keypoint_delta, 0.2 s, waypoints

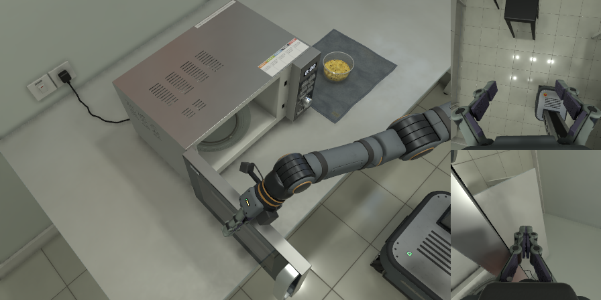R -46 843 290, -61 76 -23, -71 -65 -28, 0. L 788 766 -88, -16 93 -33, -80 7 60, 106. Camera 1107, -6 86 51, 100 7 0

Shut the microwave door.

R517493517528518513524523512 L500500500500500501500500501
